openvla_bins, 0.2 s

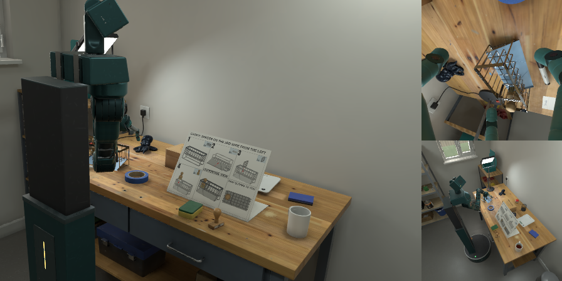R -428 -2 1771, -6 70 71, -98 10 -18, 125, tips 0 -71 153, 61 35 153, -61 35 152. Base. Camera 704, 7 -96 -28

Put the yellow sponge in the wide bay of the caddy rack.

154 142 105 123 146 116 220 128 128 128 128 128 128 128 128 128 128 128 128
